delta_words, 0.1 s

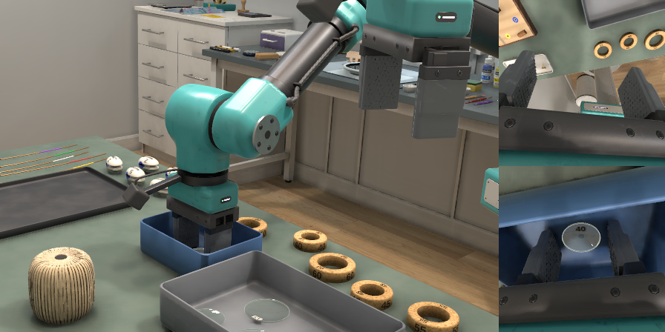R -51 413 887, 0 100 0, -69 0 73, 54. L 145 137 603, 0 100 0, -28 0 96, 94. Camera 432, 1 31 95, 100 -4 0

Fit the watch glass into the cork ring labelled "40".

R right 0 close 2
